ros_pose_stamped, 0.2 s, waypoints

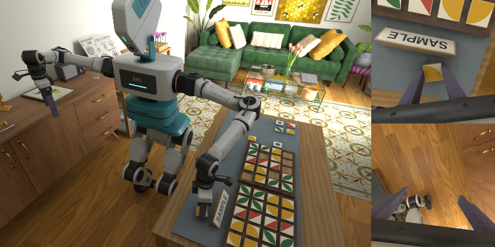R 350 -390 240, 0 0 -100, -42 -91 0, 128. L 435 459 31, 0 0 -100, 93 36 0, 44. Base. Camera 951 598 818, -76 -32 -57, -40 91 2
right_pose: {position: {x: 0.3502, y: -0.3900, z: 0.2402}, orientation: {x: -0.976, y: 0.216, z: 0.002, w: 0.001}}
right_gripper: {position: 0.1280}
left_pose: {position: {x: 0.4345, y: 0.4592, z: 0.0309}, orientation: {x: -0.566, y: -0.824, z: 0.001, w: 0.001}}
left_gripper: {position: 0.0443}
base: {forward: 0.0000, left: 0.0000, turn_left: 0.000}

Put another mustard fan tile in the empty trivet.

right_pose: {position: {x: 0.3504, y: -0.3899, z: 0.2405}, orientation: {x: -0.976, y: 0.216, z: 0.002, w: 0.001}}
left_pose: {position: {x: 0.4331, y: 0.4597, z: 0.0528}, orientation: {x: -0.569, y: -0.822, z: 0.001, w: 0.000}}
left_gripper: {position: 0.0404}
